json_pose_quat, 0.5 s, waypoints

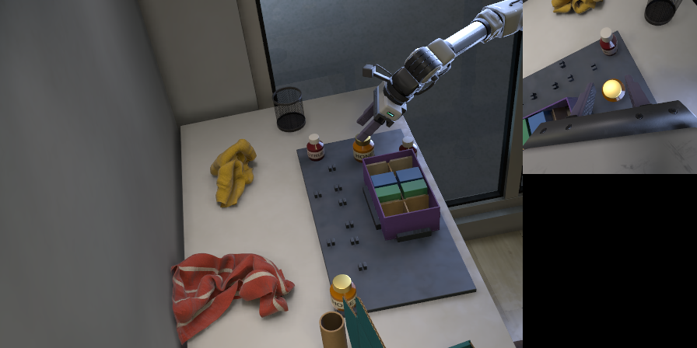R 674 -378 103, 55 -34 -76, -53 -85 0, 53. Base. Camera 1277 730 1094, -21 -73 -65, -90 41 -16
{"arm": {"position": [0.674, -0.378, 0.103], "rotation": [0.095, 0.903, -0.256, 0.331], "gripper": 0.053}, "base": [0.000, 0.000, 0.000]}

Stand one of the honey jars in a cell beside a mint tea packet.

{"arm": {"position": [0.674, -0.377, 0.080], "gripper": 0.031}}
